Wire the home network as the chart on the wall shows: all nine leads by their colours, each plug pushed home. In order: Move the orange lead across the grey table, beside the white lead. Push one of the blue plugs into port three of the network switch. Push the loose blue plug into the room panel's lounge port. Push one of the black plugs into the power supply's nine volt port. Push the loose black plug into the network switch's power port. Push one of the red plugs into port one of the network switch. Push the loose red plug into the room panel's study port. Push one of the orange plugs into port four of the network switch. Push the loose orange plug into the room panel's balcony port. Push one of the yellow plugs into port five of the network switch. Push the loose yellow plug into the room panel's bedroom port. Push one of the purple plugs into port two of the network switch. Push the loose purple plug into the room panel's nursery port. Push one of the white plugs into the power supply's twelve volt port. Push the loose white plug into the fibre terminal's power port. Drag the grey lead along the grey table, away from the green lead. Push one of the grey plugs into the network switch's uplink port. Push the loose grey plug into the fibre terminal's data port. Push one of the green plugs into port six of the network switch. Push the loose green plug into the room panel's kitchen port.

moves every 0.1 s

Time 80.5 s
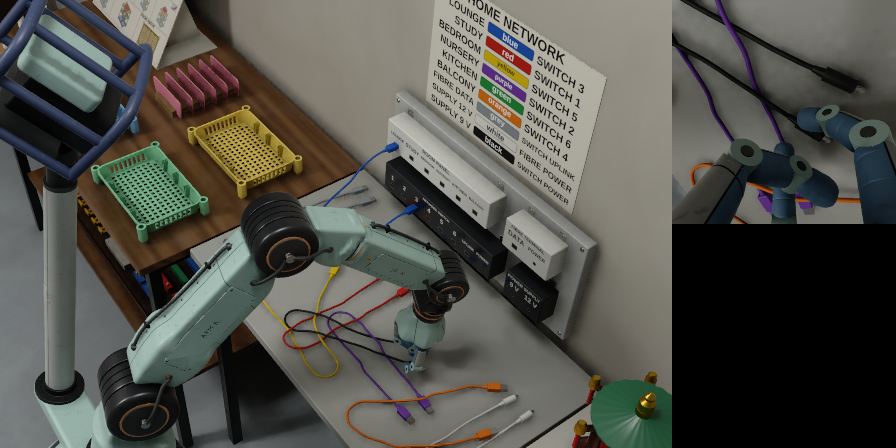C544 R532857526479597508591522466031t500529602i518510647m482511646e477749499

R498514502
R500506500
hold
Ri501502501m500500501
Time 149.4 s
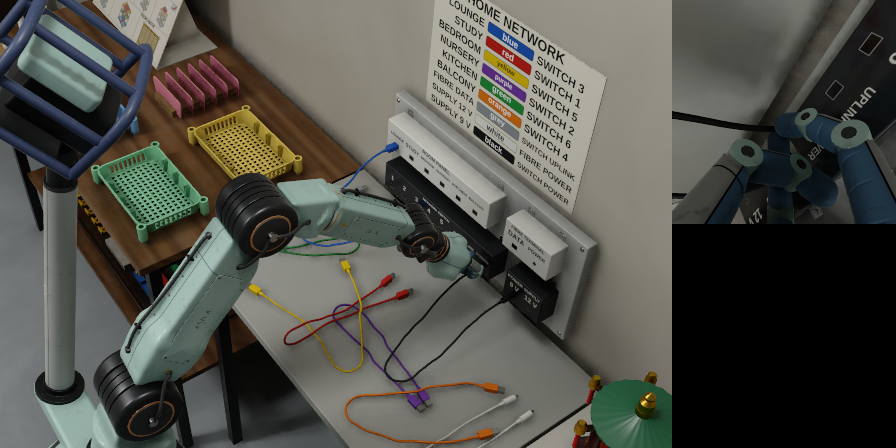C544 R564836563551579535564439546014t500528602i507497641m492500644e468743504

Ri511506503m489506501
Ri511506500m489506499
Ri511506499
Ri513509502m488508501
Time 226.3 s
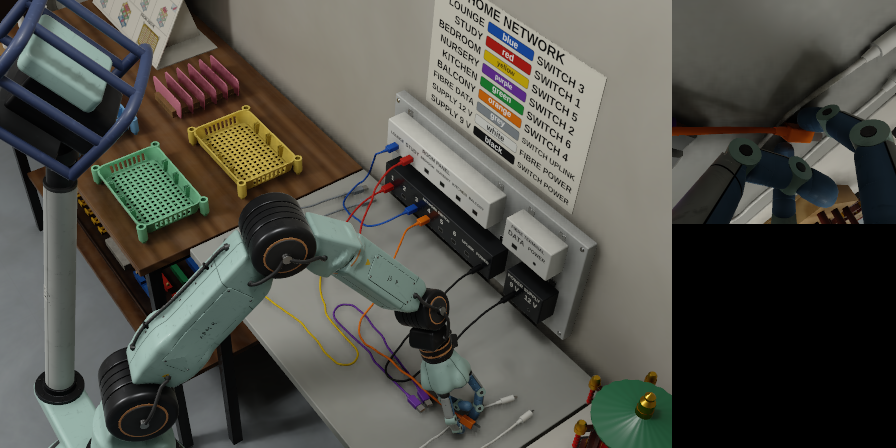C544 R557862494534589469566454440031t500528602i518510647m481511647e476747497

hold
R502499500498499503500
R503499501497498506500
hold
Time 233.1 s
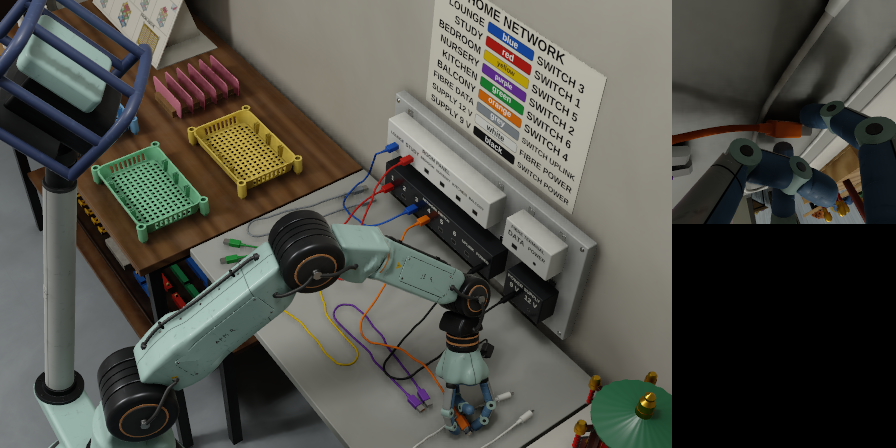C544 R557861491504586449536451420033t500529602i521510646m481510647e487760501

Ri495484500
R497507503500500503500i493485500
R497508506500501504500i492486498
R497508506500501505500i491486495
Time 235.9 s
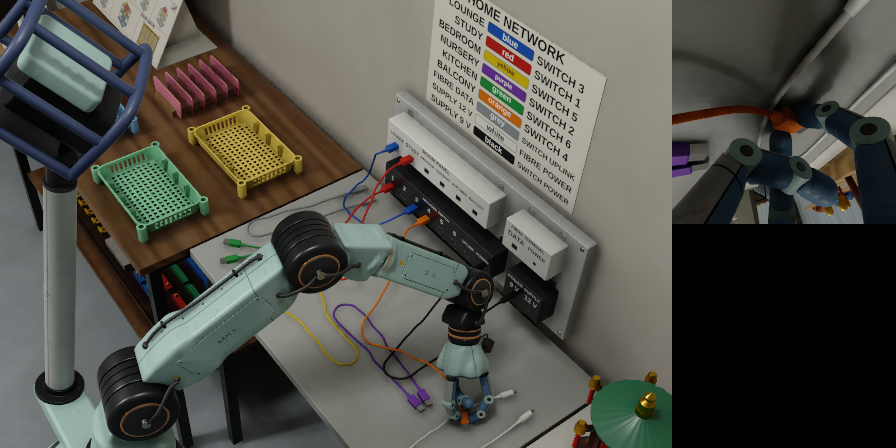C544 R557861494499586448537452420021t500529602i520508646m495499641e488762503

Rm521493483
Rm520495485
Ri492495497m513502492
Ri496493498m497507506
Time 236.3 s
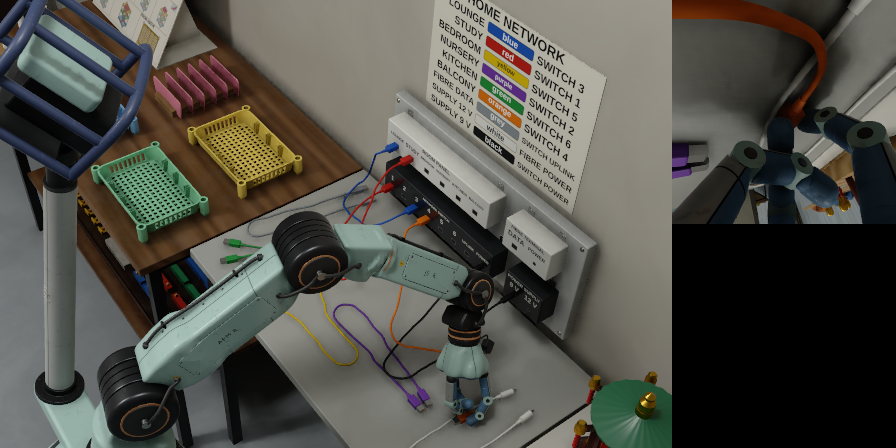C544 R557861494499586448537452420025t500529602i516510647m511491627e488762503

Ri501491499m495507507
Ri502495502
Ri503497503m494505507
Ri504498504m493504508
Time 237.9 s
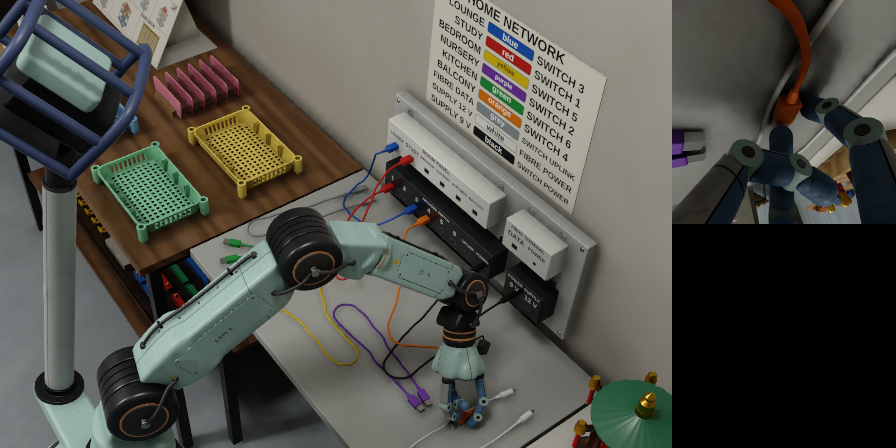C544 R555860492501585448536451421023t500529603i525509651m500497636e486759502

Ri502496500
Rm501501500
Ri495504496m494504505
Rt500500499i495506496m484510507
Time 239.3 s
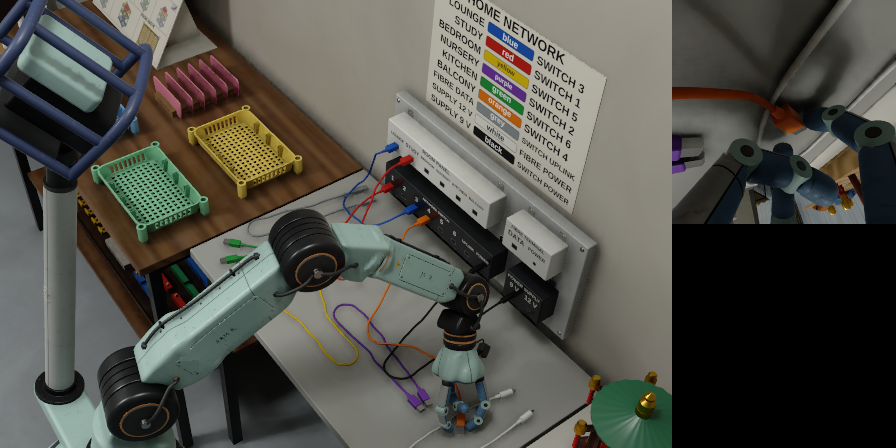C544 R555861492500585448537451421034t500529603i520515647m481510646e487760502

Ri496496498
Ri497496499
hold
Ri500498500
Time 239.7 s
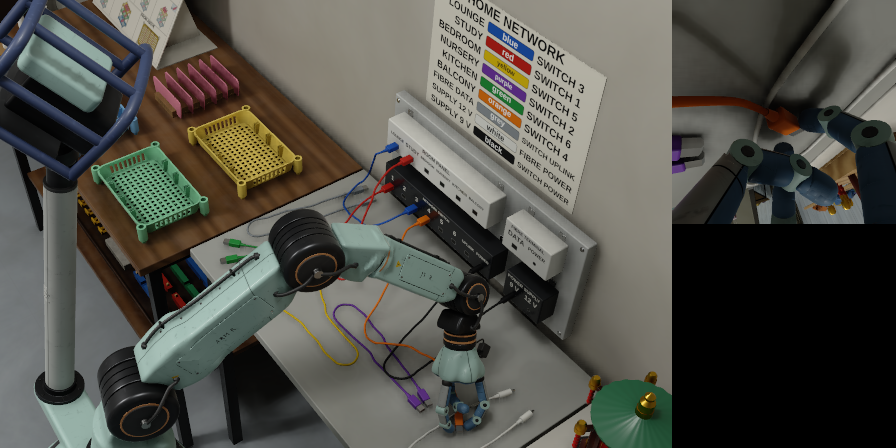C544 R555861492500585448537451421031t500528603i518511646m481510646e487760502

hold
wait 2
Ri501499501
Ri501498501
hold
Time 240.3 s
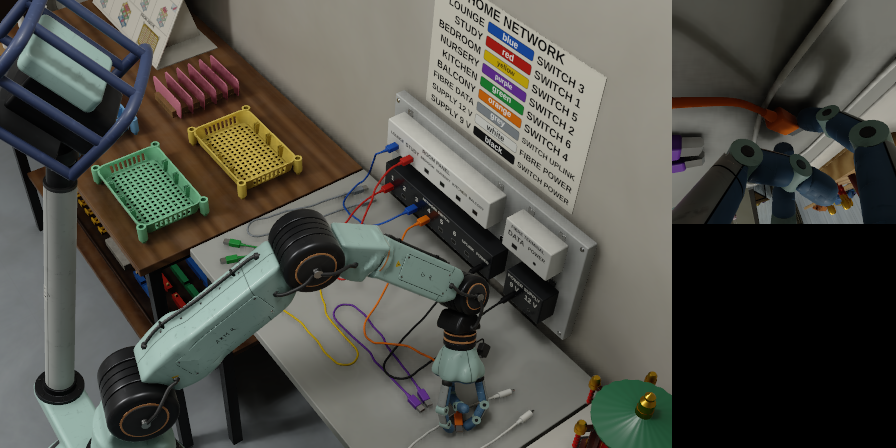C544 R555861492500585448537451421031t500528603i518511647m481510646e487760502

Ri502498501
Ri502498500
R500500500
R500495500i503498499
R500489501
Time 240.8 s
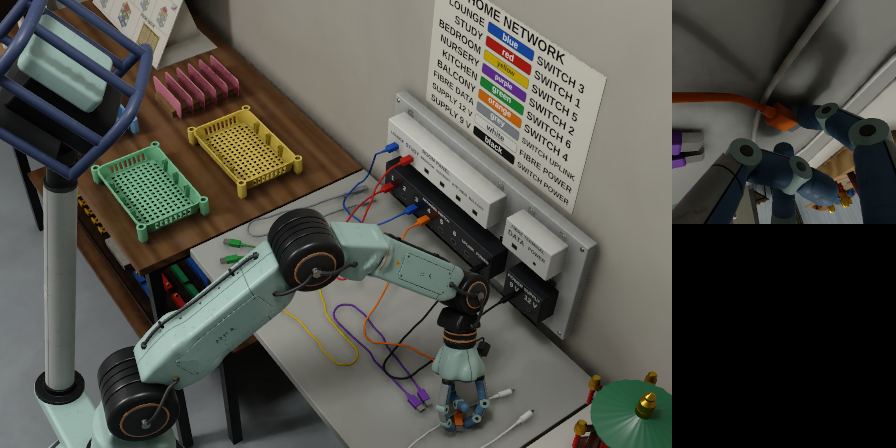C544 R555860492500585448537451421032t500529603i520509647m481510646e486760502

R501488502501504498500i500501500
R502490504503509496500i499502500
R502494505503512494500i498502500
R502498505503513493500
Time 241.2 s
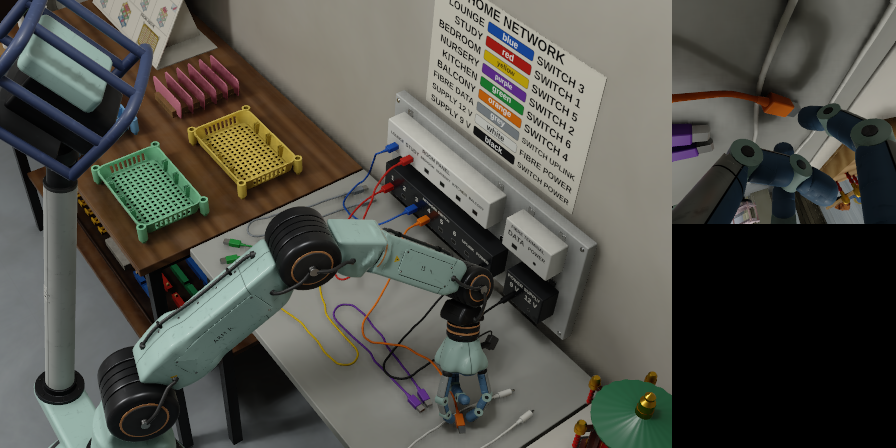C544 R555856493499587450525452416032t500529603i519510647m481510646e485758501

R501501506503513493500
R501502506503512493500
R501506505502511494500
R501511504501509495500
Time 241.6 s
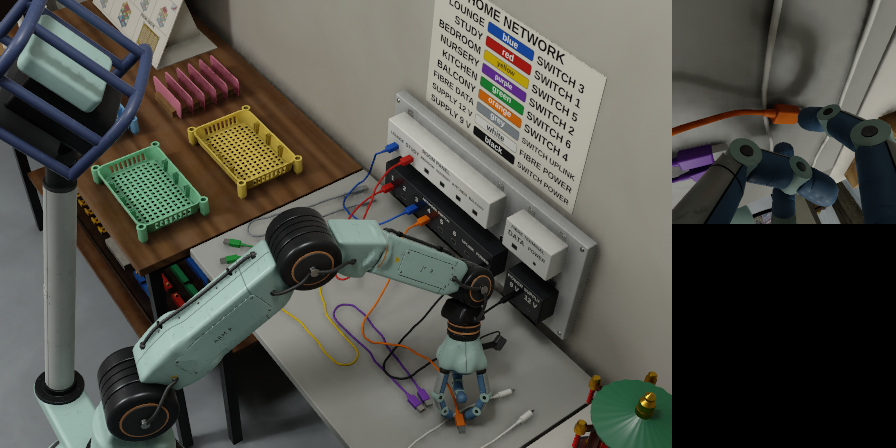C544 R556858496499589454502454411032t500529603i519511646m481510646e486758501

R501513502501505497500
R500512501
R500507500
hold
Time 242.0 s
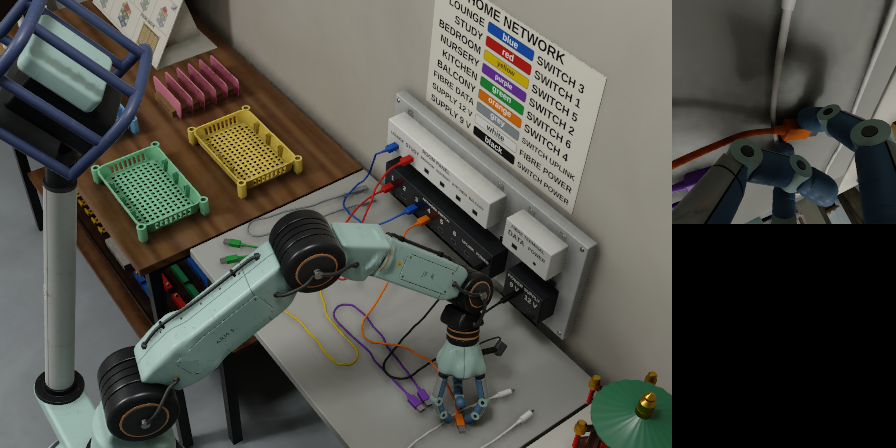C544 R556862497499589455498455411032t500529603i519511646m481511646e487760502

hold
hold
Ri492495500m508495501
Ri481489491m518489492
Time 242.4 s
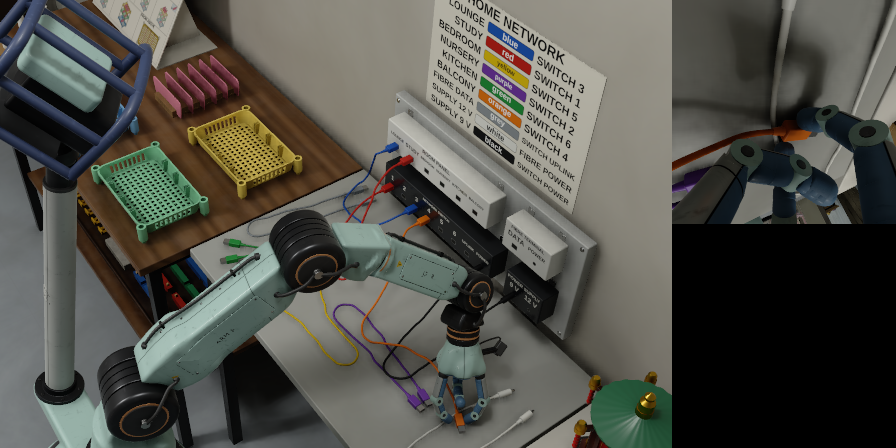C544 R556862497499589455499455411028t500528603i516509647m483510647e487760502

Ri481489490m519489491
Ri479488486m521487486
Ri478491485m522490485
Ri477493485m523493485
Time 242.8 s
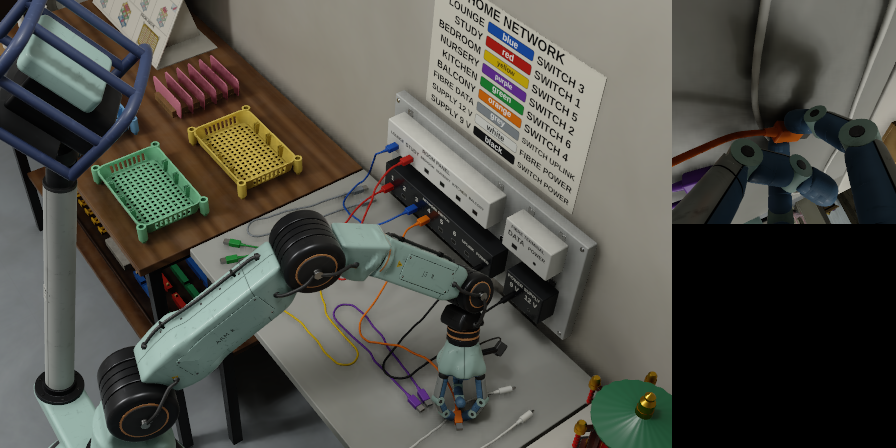C544 R556862496499589455498455411020t500529603i512501644m487502643e487760502

R500502501500500500500m523495487
Ri478496487m522497488
hold
hold
R500490502501496500500
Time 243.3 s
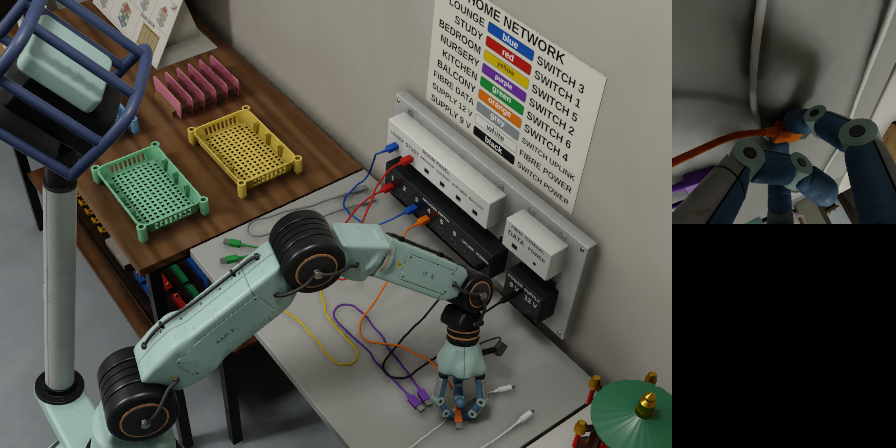C544 R556862496499589455498455411020t500529603i512502643m487502643e487760502

R500477505501492500500
R499464507501488500500
R498456509501484500500
R496451511502480500500
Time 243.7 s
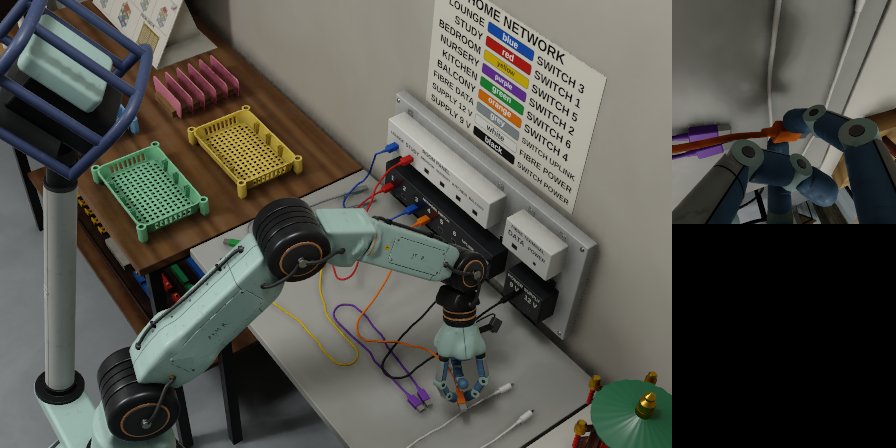C544 R556848499507590457514456411020t500529603i513501643m488501643e479751501

R495450512501477501500
R493452513500475501500
R491452514501473501500
R489456514501472500500
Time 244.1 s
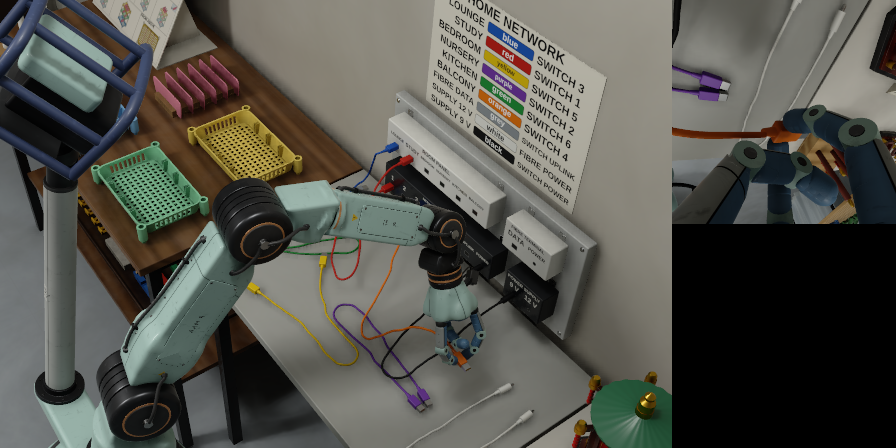C544 R553826505522591464546458422020t500528603i513501643m488501643e465739497

R488461514500472500500
R487466514499472500500
R487469514499472500500
R485472515500472500500
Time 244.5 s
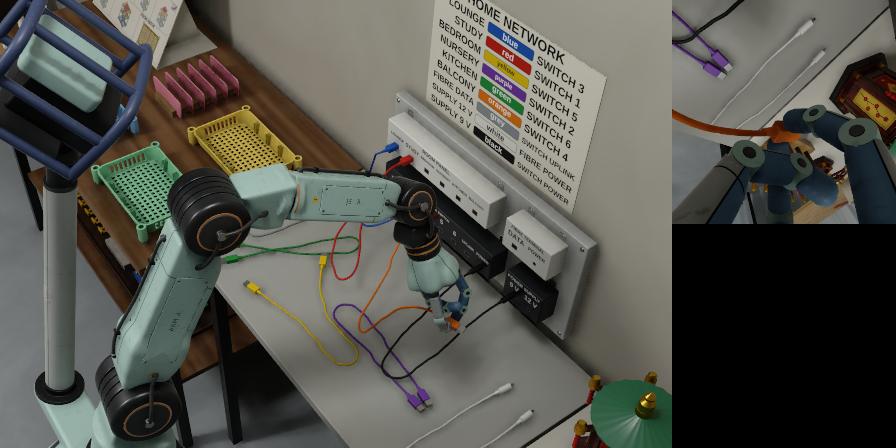C544 R548812511534590474571457445020t500529603i513501643m488501643e450730492

R484474517500472500500
R483478518500473499500
R482481519500472499500
R480484521500472499500
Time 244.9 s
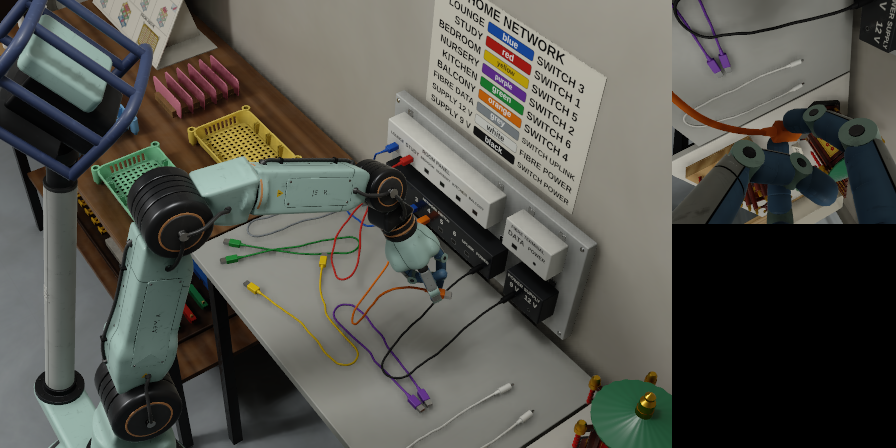C544 R541802519544589490587455479020t500528603i513501643m488501643e438725487

R478486526500471498500
R477490531500471498500
R479495536500472498500
R488501542500474497500
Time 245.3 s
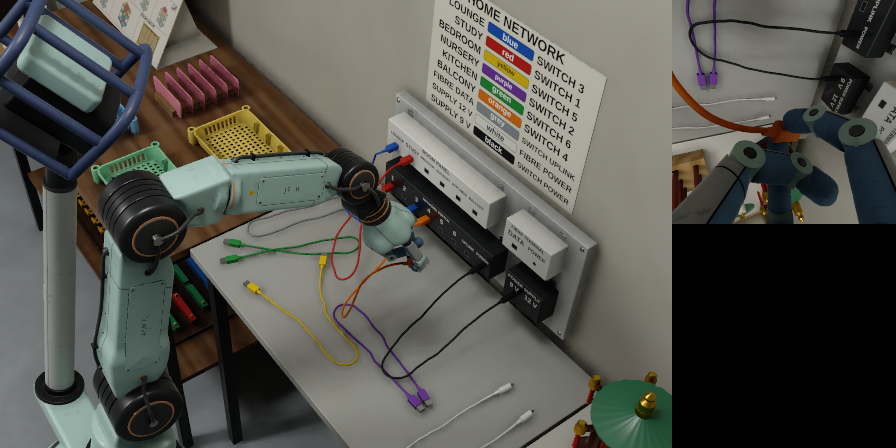C544 R531796534546588512585452523020t500529603i513501643m488501643e430723482

R498507545500477497500
R513510544500483497500
R527512541501489497500
R535514536501493498500
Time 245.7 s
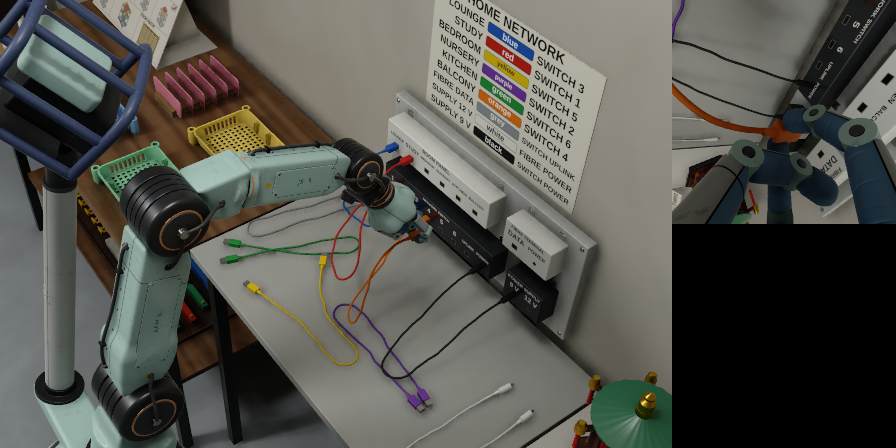C544 R534799551546586523574449543020t500529603i513501643m488501643e439726489

R537514533500496499500
R536514529500498499500
R534514526
R526510519
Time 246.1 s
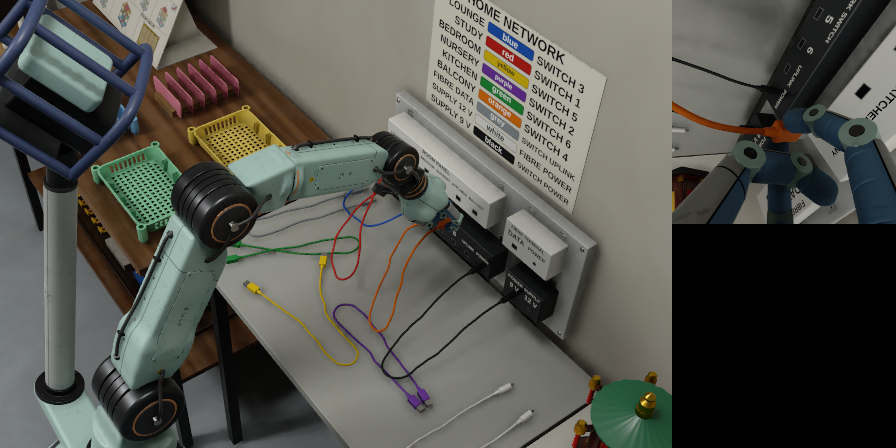C544 R551806566546585525571448548020t500528603i513501643m488501643e455734500

R518508513
R509504507
R503501502500500499500
hold
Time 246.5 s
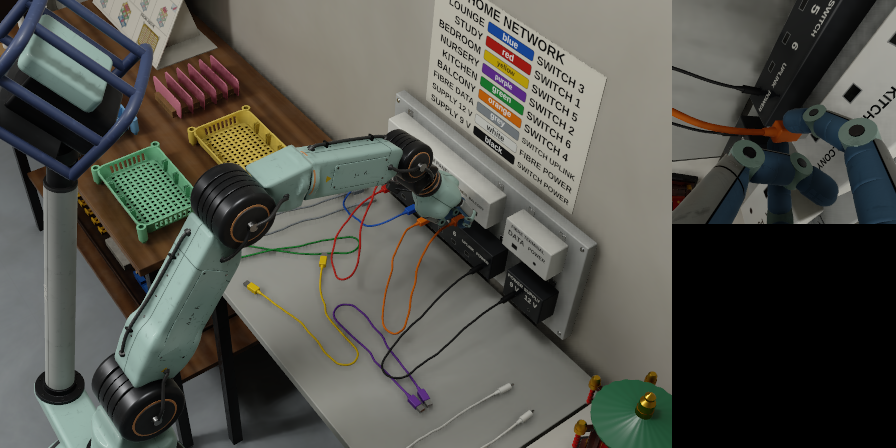C544 R556808570546585525571447547020t500529603i513501643m488501643e459738504

hold
hold
hold
hold
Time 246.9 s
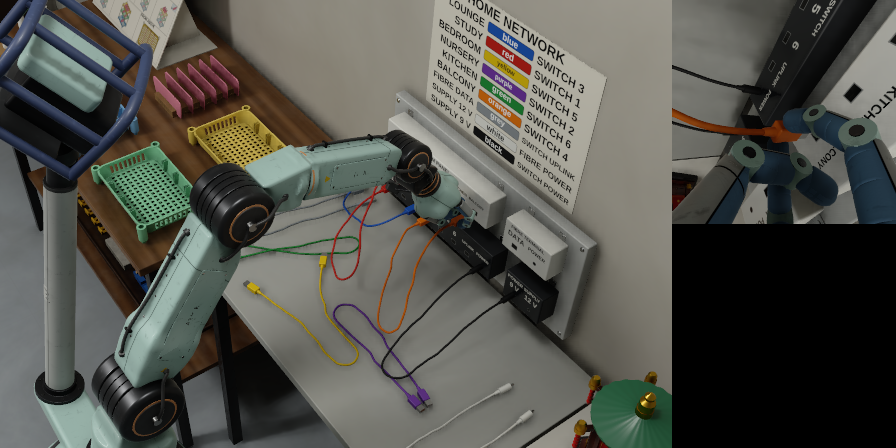C544 R556808570546585525570447547020t500528603i513501643m488501643e459738503

hold
hold
hold
hold
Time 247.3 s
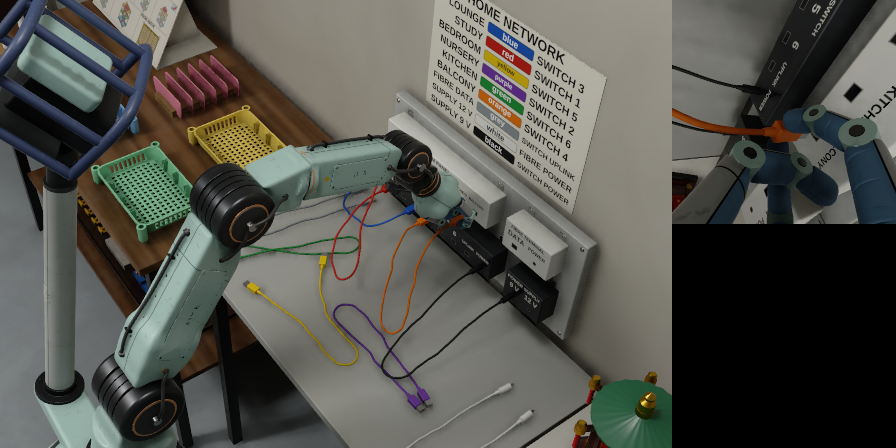C544 R556808570546585526570447547020t500529603i513501643m488501643e459738503

hold
hold
hold
R502500501
R504500503500501500500
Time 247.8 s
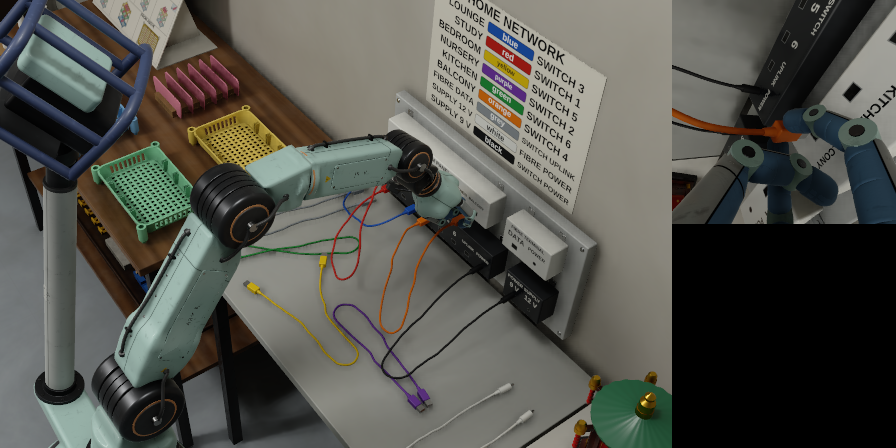C544 R556807570546585526570447547020t500529603i513501643m488501643e459738504

R505500503
R504499503
R504499503
R505500503500501499500
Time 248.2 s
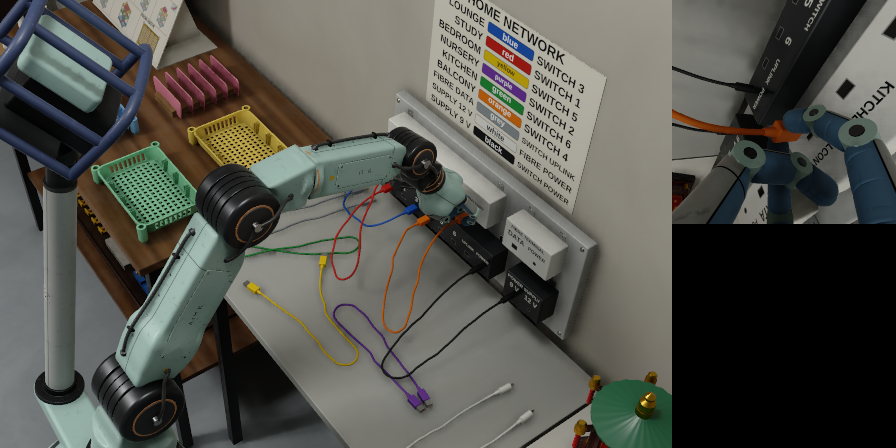C544 R558807572547585525571447547020t500529603i513501643m488501643e461739505

R505500503
R505499503
R504500503502500497500
R504501503504500494500
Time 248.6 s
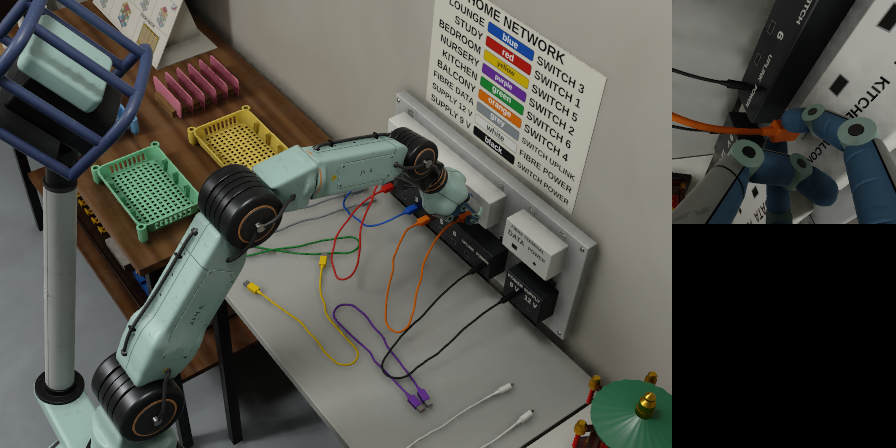C544 R560807573550583526569444545020t500529603i513499643m488499642e462740506

R504500503
R505500503
R506501504
R506501504
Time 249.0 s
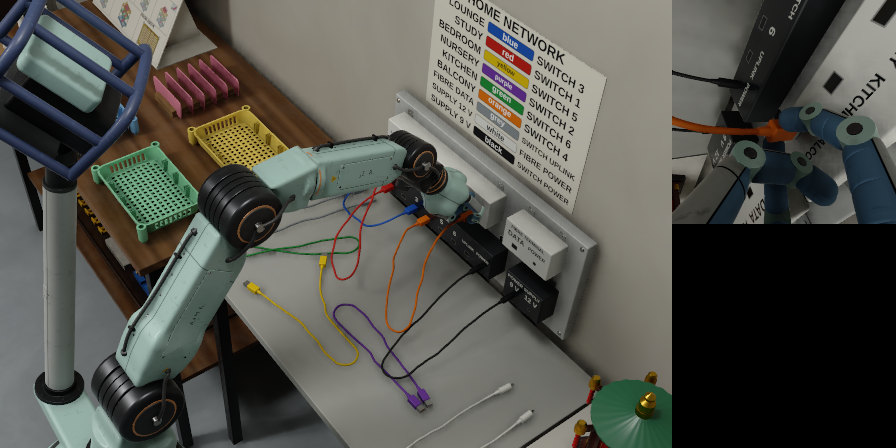C544 R562807574552581527568442544020t500528603i513497642m488497641e462740506

R506500504
R507501505
R507502506
R508502506
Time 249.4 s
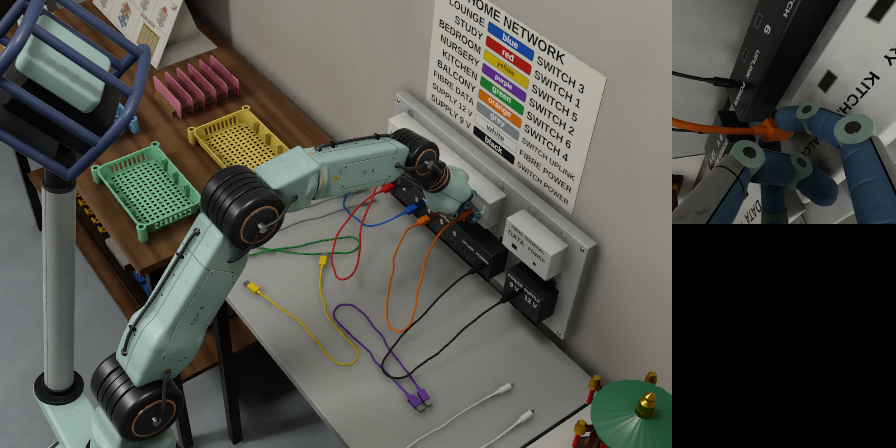C544 R563807575552581527568442544022t500529603i512494640m488493640e463741507

R509502506
R509502506501500499500
R507502505
R501501501500500500500
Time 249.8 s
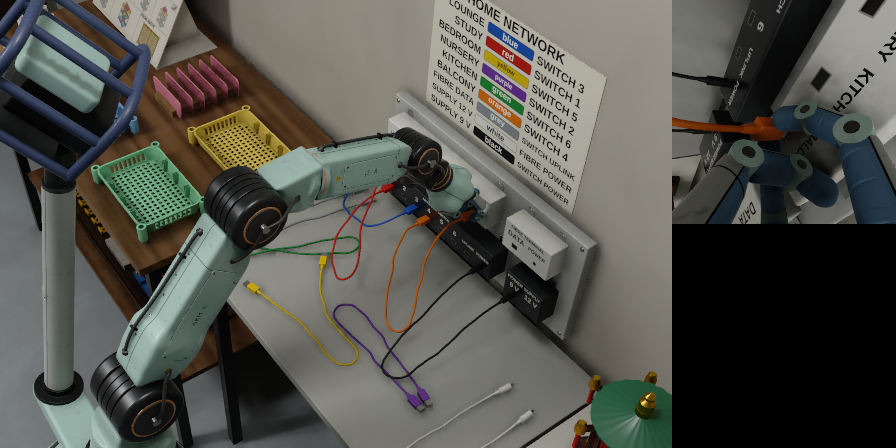C544 R564807576552581528568441544022t500529602i512493640m487493640e464742507

Rt500498498
Rt500499497
Rt500500498i478503490m522504490
Rt500501500
Rt500501501
R502502501
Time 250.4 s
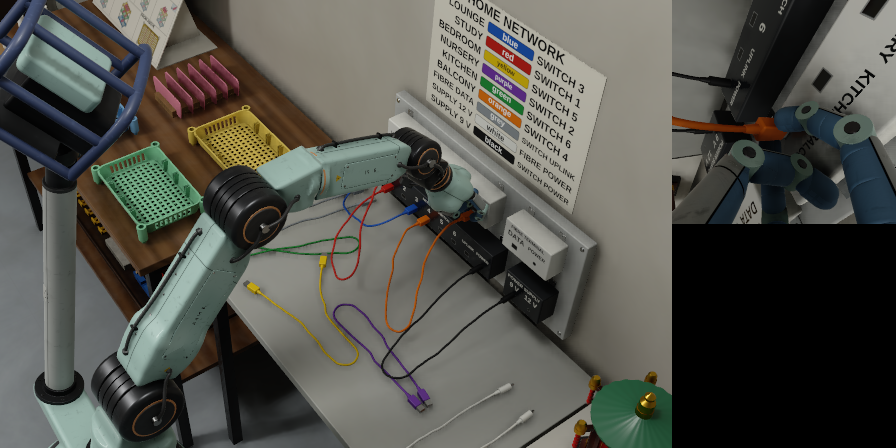C544 R564807575552581528568442544021t500528601i512494640m487494641e464742507

R500502500
R499502499
hold
hold
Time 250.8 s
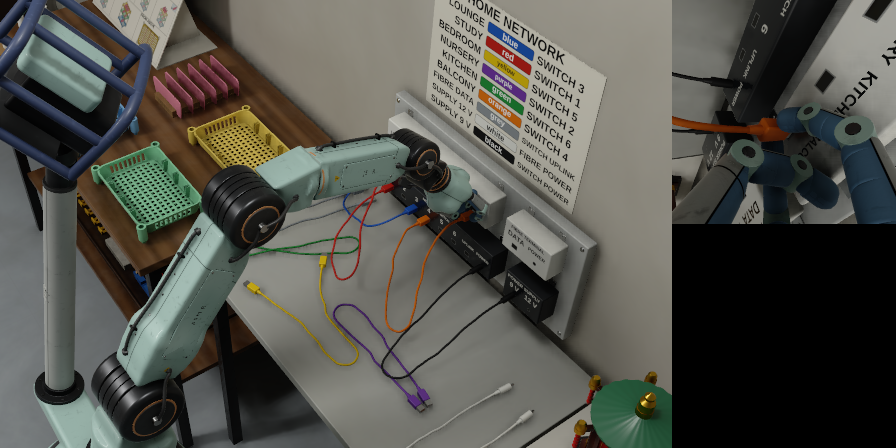C544 R563807575552581528568441544020t500529601i512496641m487497642e463741507

Rt500500502i491502497m510502496
Rt500500501i510506498m490506498
hold
Ri510506498m490506498
Ri512508500m491505500
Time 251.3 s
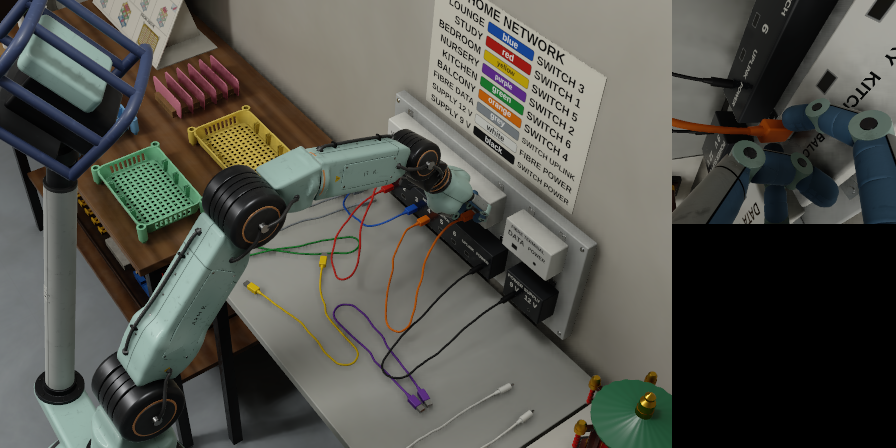C544 R563807575552581528568441544029t500528602i518498638m479502639e463741507

Ri516512504m497501501
Ri518516507m500500501
Ri512515507m502498501
Ri502514507
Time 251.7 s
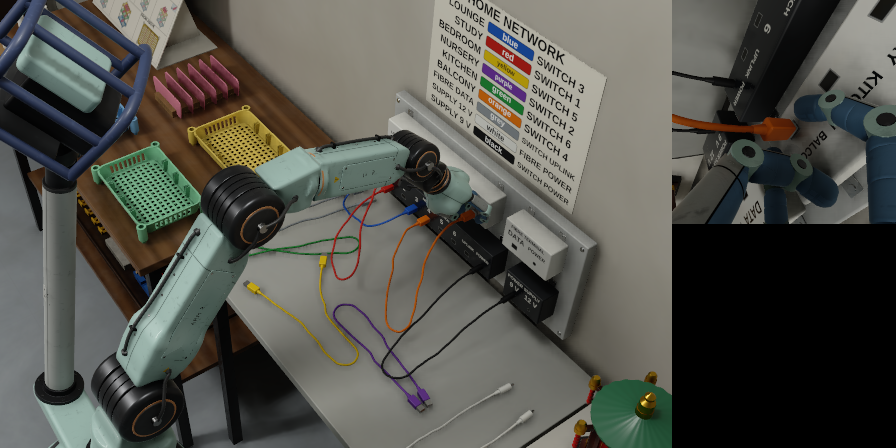C544 R563807574552581528567441545038t500528602i528502640m476503640e463741506

Ri494513506m502499501
Ri487512504
Ri484512503m501500500
Ri480511502m507507505
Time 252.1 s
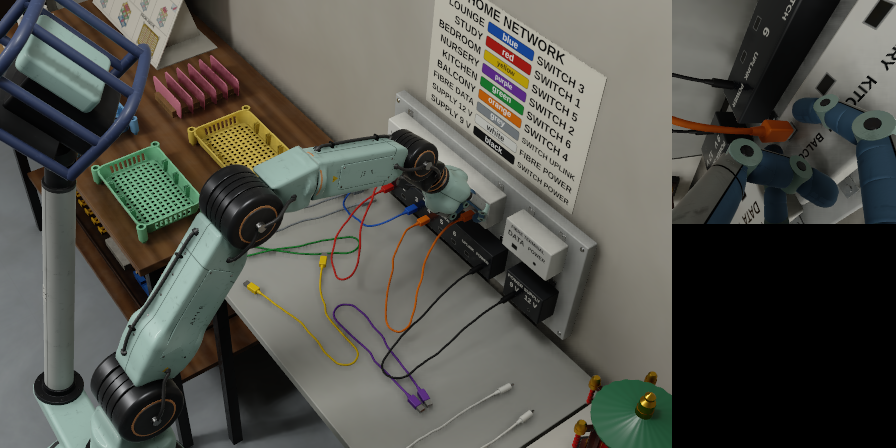C544 R562807575552581529567441545032t500529602i521502644m478502641e463741506

Ri480511501
Ri482512500m505506504
Ri491518502m503506503
Ri499523502m504510503
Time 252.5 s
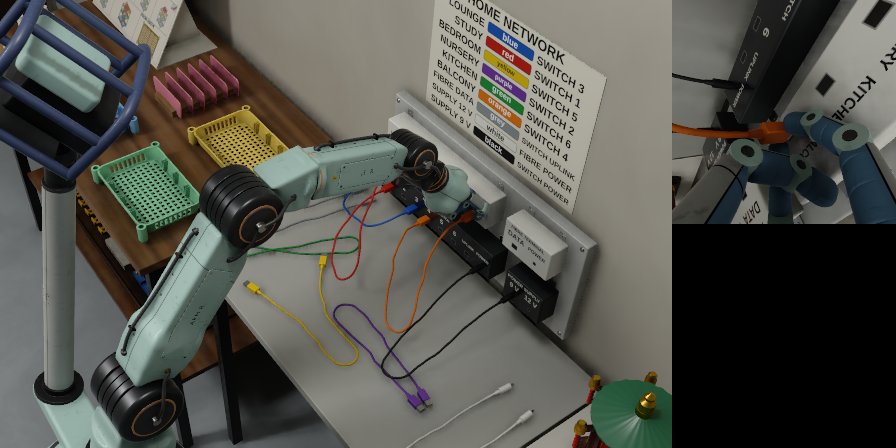C544 R562807575552581528568441545022t500528602i509503646m482506646e463741506

Ri506527501m506514503
Ri502524498m507516502
Ri501523497m506518501
Ri503523498m503518500
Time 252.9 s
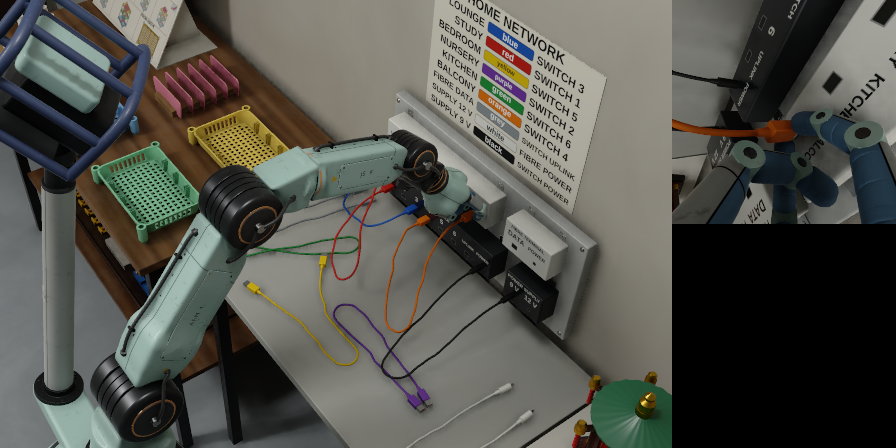C544 R562807574552581527568442545025t500528602i513508644m486509647e462741506

hold
hold
hold
hold
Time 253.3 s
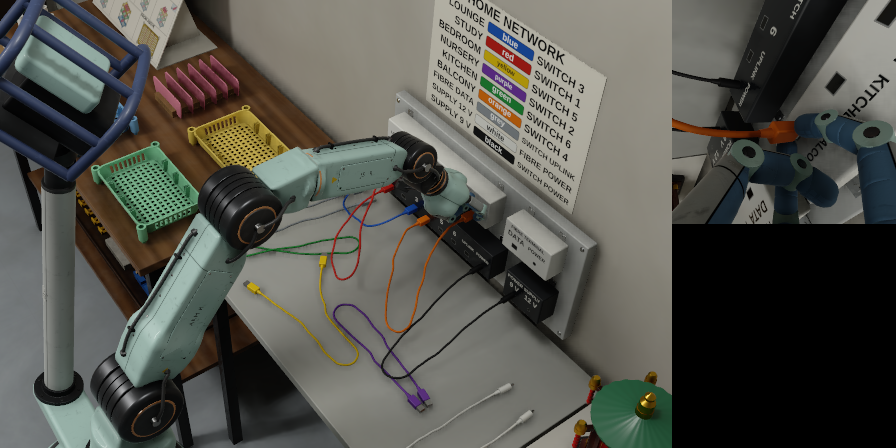C544 R562808574552581527568442545026t500528602i514510642m486511647e462741506

R501500502503498499500
R496500498505496499500
R493500496504496500500
R493501496503496500500i502482503m495489499
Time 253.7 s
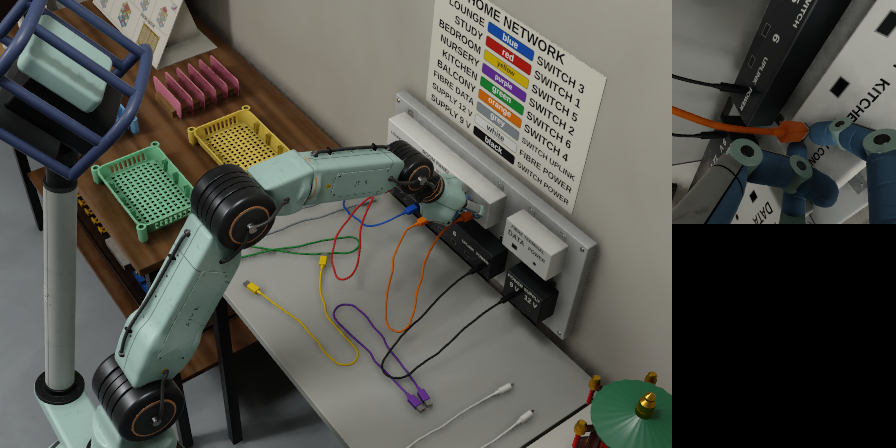C544 R559808572551579535565439545040t500529602i514526643m487522648e460738503

R495501498502498500500i499477503m494481497
Ri499477502m497479495
Ri500496500m498490497
Ri501505501m501502501
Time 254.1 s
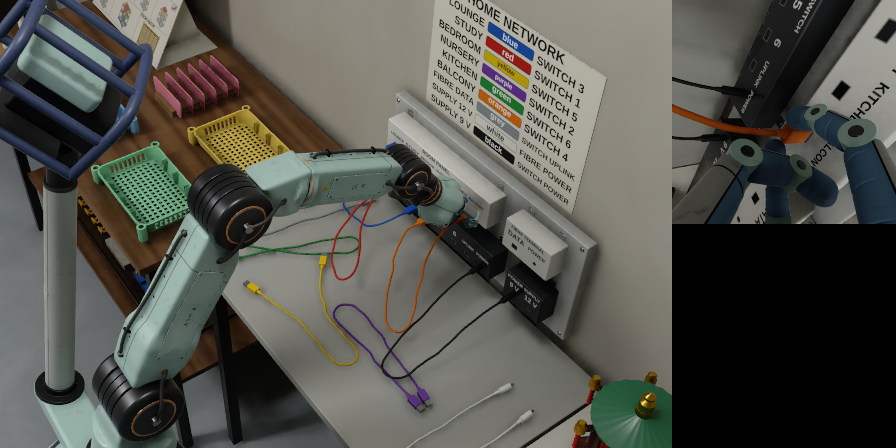C544 R558808572550578536564438545025t500528602i515503646m482501644e458737502

Rm501507502
Ri501505500m502507502
R499500499m501504501
R496501496m500502501
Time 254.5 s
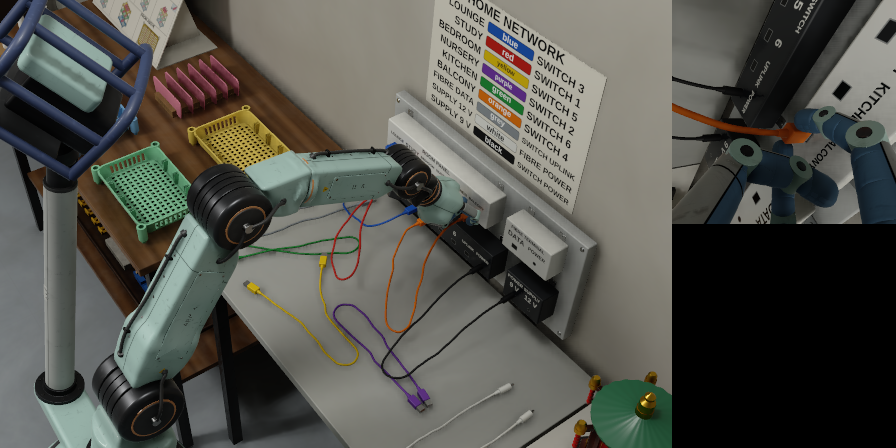C544 R558808572550579536564438545028t500529602i516509646m483509646e458737502

R494501494499500500500
R496500496
hold
hold
hold
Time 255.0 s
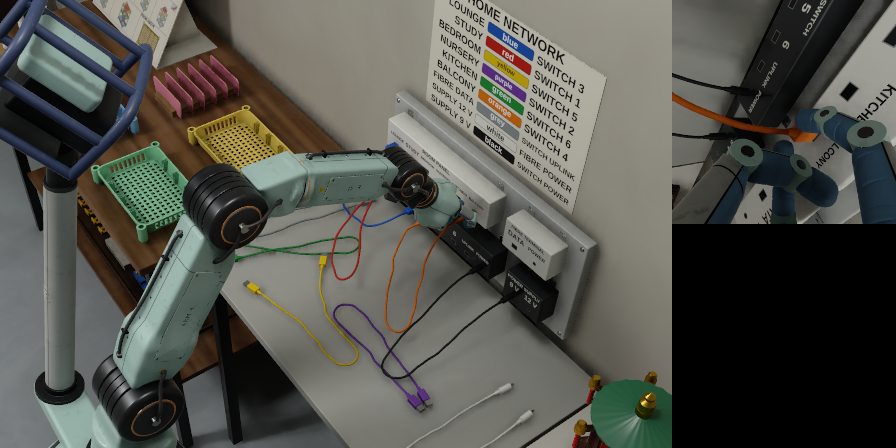C544 R556808570550579535564438546029t500528602i516509646m483509647e457736501

R500501500
hold
R500501500
hold
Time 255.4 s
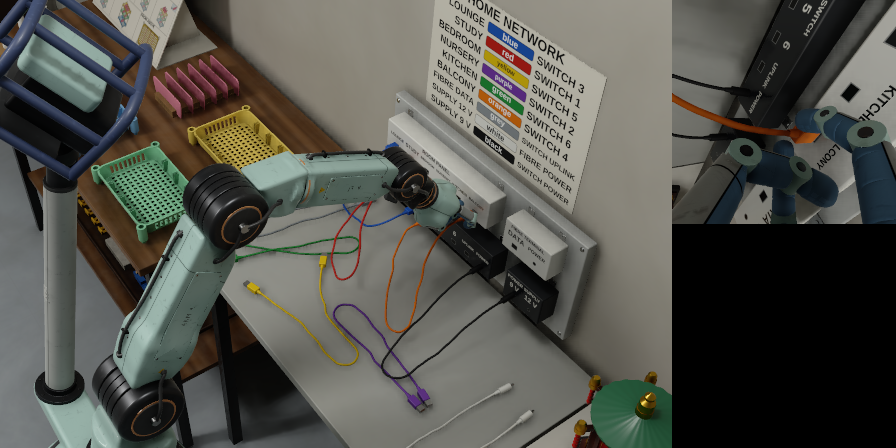C544 R556809570550579535564438546029t500528602i516509646m483509647e457736501

hold
hold
Ri491495500m508496500
Ri487493498m513493498
Rm512493497
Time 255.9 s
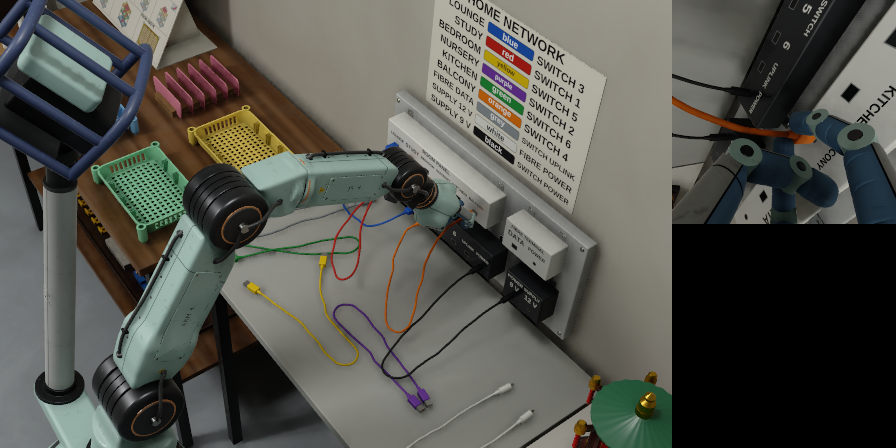C544 R556809570550579535564438546022t500528602i512506647m488507647e457736501

Ri484492494m513493495
R500500500i482492491m516494492
Ri480492489m521494490
Ri477492485m523495487
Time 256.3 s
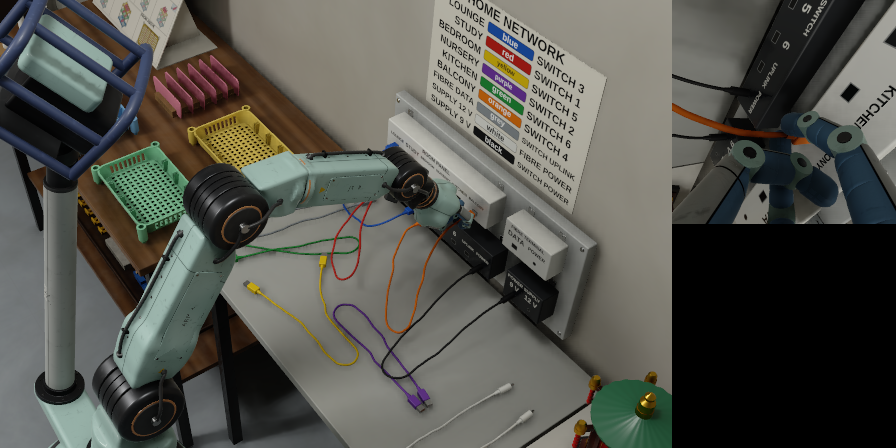C544 R557809570550579535564438546014t500528602i507502647m491502647e457736501

Ri477494484m525496485
Ri476496484m527498483
hold
hold
hold
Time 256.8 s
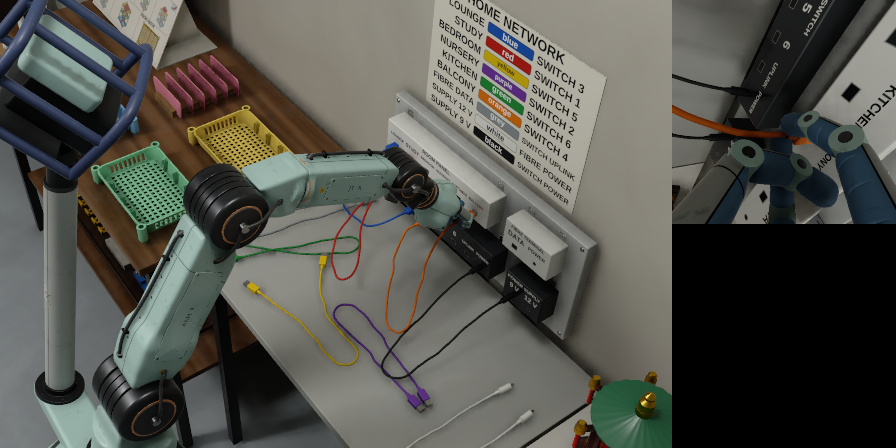C544 R557809570550579535564438546013t500528602i508502646m492502646e457736501

R500499500
R502499501
R503498502
R504498502i495502498m505502498
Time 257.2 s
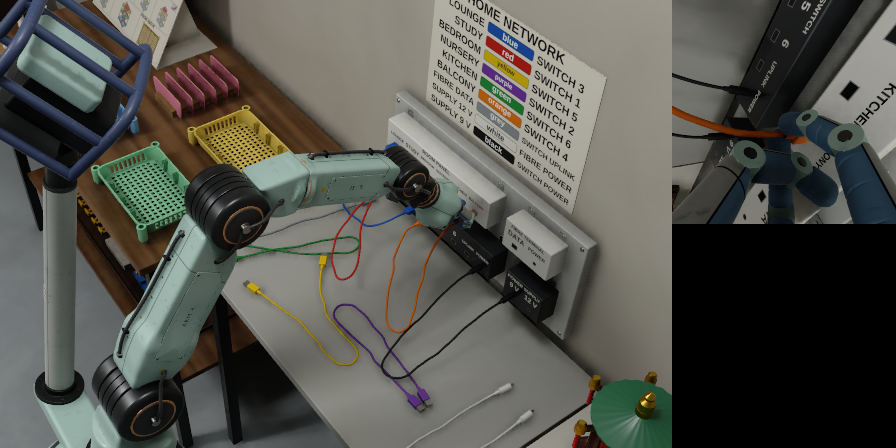C544 R557808570550579535565439546013t500528602i508499645m493499645e458736501

R505498503i492505497m508504497
R505498504i488508496m511507496
R506498504i484512494m515511495
R507499505i483512494m517512495
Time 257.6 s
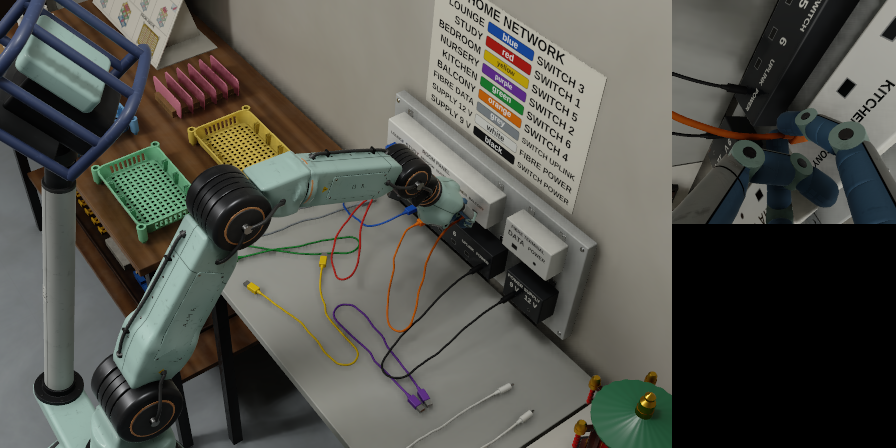C544 R558808571550579535565439546014t500528602i508498644m492498644e458737502

R508499506i482511494m518511495
R509499507
R510499508
R510498507
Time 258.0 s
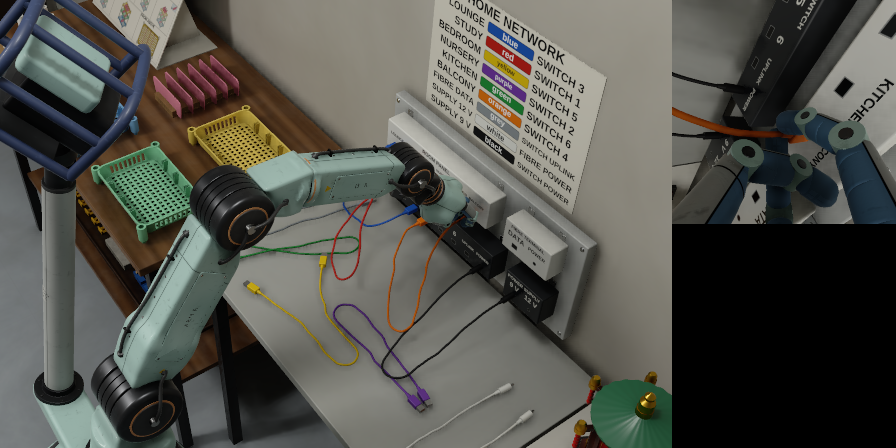C544 R559808572550580535565439546015t500528602i509497644m493497644e460738502

R510498507
R501501501500500500500
hold
R502500502501500499500
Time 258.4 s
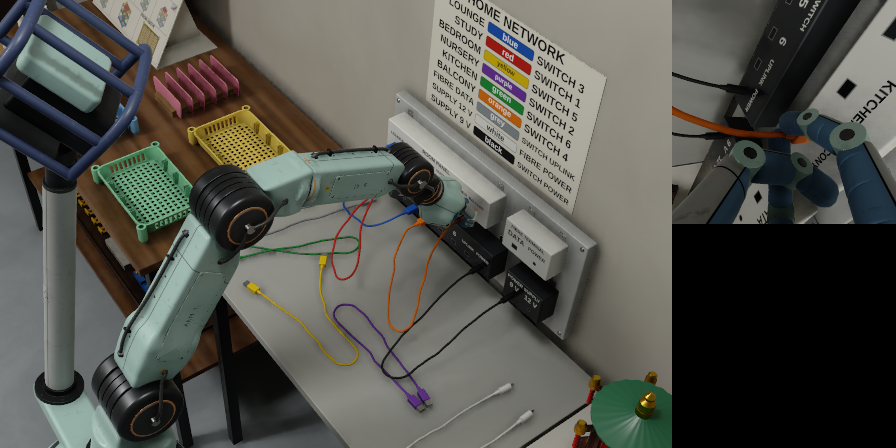C544 R558808571549580534565440546014t500528602i509499645m493500645e459737502

hold
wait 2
R504498503i511506499m488507500
R504498503501500499500m489506499
hold
